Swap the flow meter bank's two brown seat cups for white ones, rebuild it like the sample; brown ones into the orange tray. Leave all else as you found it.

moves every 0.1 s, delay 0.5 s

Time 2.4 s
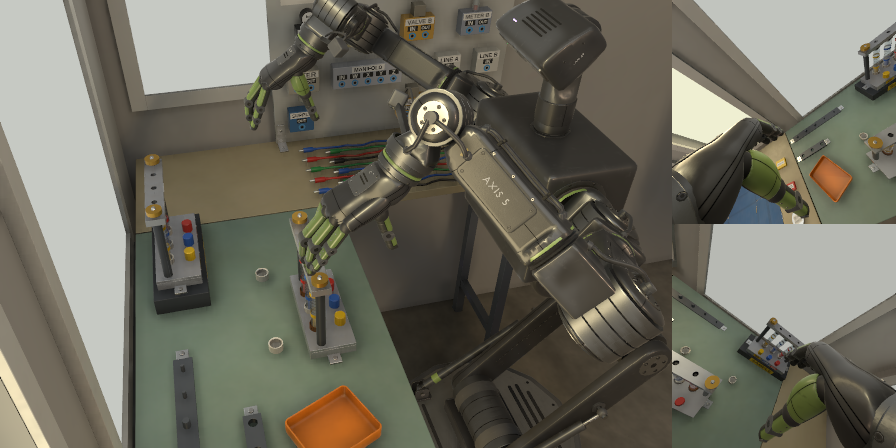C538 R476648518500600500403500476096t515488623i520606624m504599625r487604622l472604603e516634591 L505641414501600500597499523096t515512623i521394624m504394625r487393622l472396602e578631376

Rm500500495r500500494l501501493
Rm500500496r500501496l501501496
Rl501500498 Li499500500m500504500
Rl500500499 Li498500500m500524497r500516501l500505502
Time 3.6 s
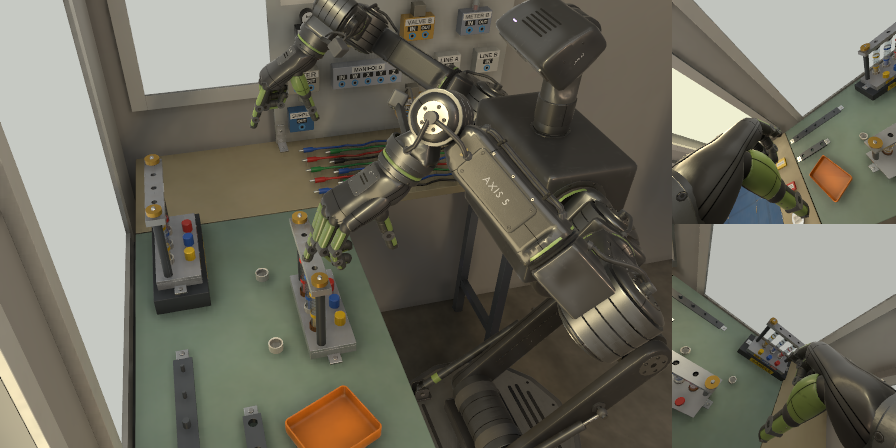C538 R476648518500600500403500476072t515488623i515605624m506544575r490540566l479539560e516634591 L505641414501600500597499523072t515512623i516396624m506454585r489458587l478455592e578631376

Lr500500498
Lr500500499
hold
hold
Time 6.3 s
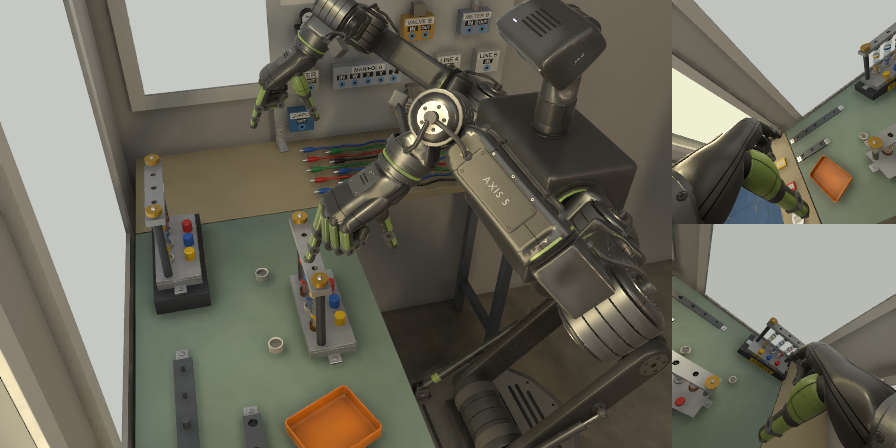C538 R476649517500600500403500477069t515489623i515602625m506544575r490540566l479539560e515634591 L505642415501600500598499521067t515510624i515399625m506456575r490460566l479461560e578631376

R508523481500507501500t500510500i500496500 L493525527500516501500t500489500i500511500
R508524481499507501500t500509500i500496500 L493525527500516501500t500494500m500500499l500500499
R508524482499506501500t500498500i500498500 L493525527501516501500t502473494i503526494m500500497r500500498l500500498e491509501
R507525483500506501500t501513498i502481496m500500498r500500498l500500499 L493525527501516501500t500498499i500505499m500500499r499500500l500499500
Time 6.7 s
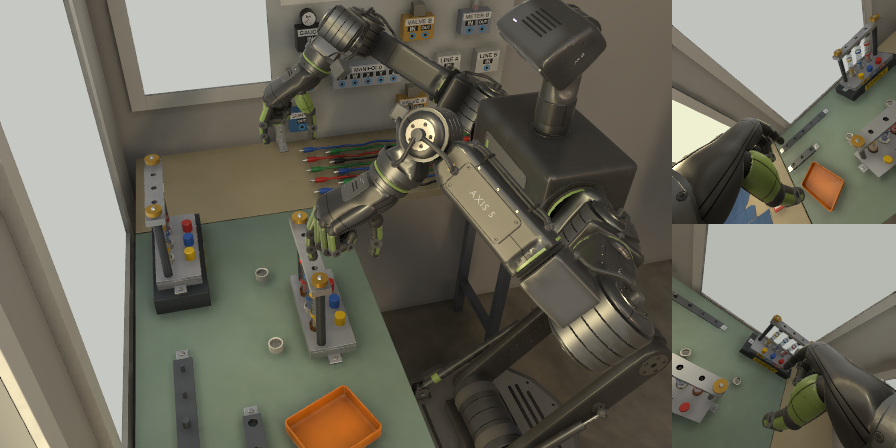C538 R478655512499600500402499483046t515503625i515585626m506544575r490540566l479539560e514635589 L502650423500600500600500506046t515495624i515411626m506456575r490460566l479461560e576634375

R507524484500505501500t500503500i500499500m500500499r500500499l500501500 L493525526500516502500t500505501i499495501m500500501r500500501l500500501
R507523486500505500500t499504500m500500501l500500501 L493526526500515502500t499512502r500500501l500500501
R505520490500504500500t499499500m500500501r500500501l500500501 L493526524500514501500
R503519493500502501500 L494526522500513501500
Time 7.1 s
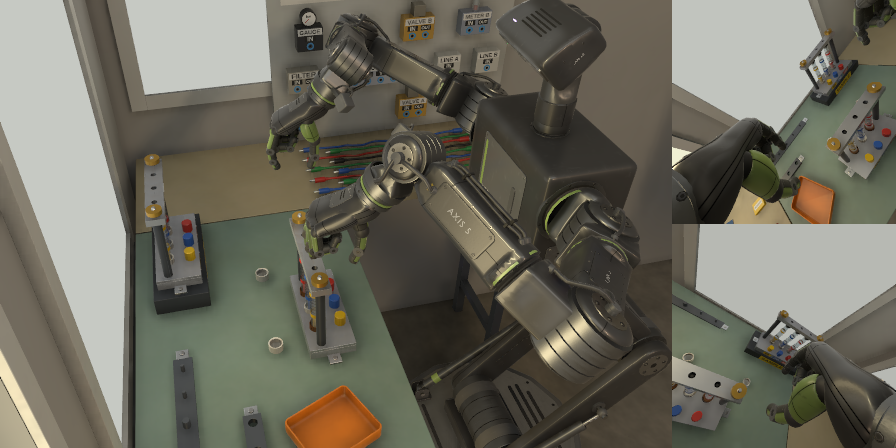C538 R480666504497600500400497492031t515514625i515577626m506543575r490540566l479539560e510636582 L499661434499600500598501482026t515482624i515424625m506456574r490460566l479461559e571639376

R503516496500501501500 L496525517500510501500
R503513498500501500500 L498523512501507501500
R502510499 L499518506
R501508500 L500514502500501500500
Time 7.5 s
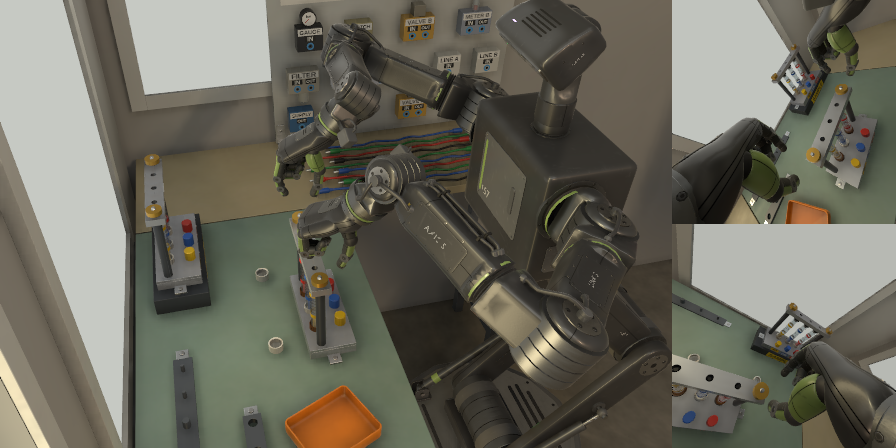C538 R483676497497600500400497500025t515518625i515574626m506543574r490540565l479539560e506638575 L496673445497600501592503460025t515481624i515425626m506456574r490460566l479461560e566643377

R501504500 L501507501
R501501501
hold
hold
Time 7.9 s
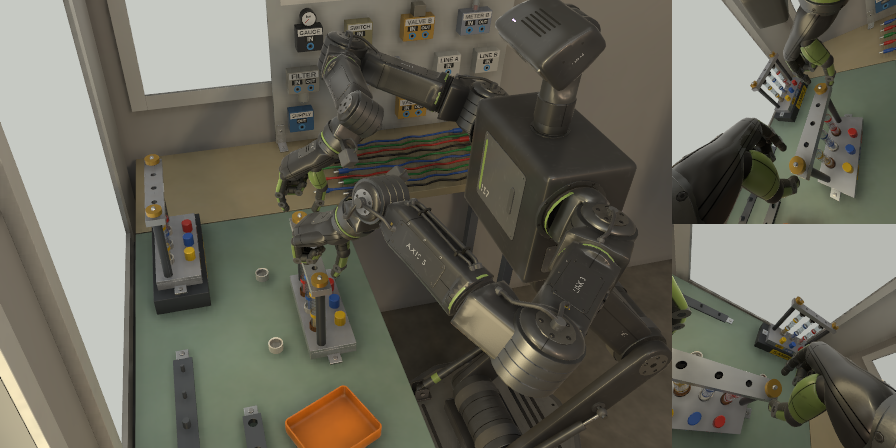C538 R483684495496600500400496502025t515519624i515575626m506543574r490540566l478539560e504642571 L494684452497600502585504448026t515481624i515425626m506456574r490460566l479461560e561650378

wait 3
R501498501 L501498500
hold
L501498501
hold
R501499501
R501500501 L501500501
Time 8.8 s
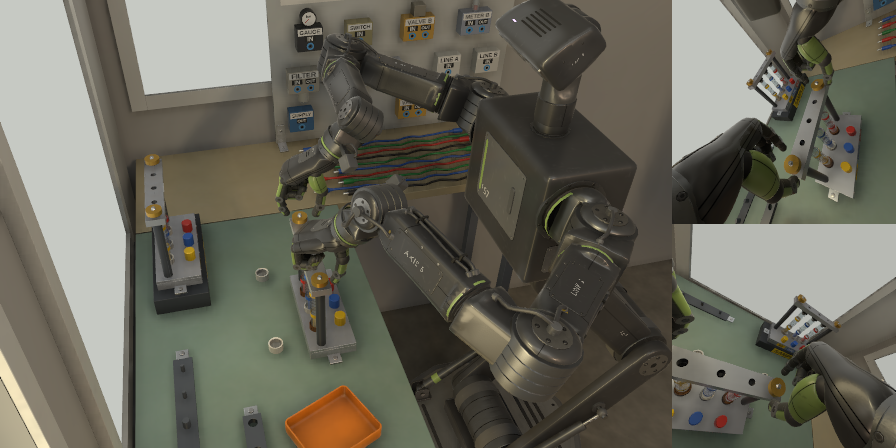C538 R483685495496600500400496502025t515519624i515575626m506543574r490540566l478539560e504642571 L494686452497600502585504448026t515481624i515425626m506456574r490460566l479461560e561651378

R501505501 L501506501
R503509499 L502512498
R510507490 L505510486e513503492
R519503481 L508504474
R522500485e498493482 L513500476
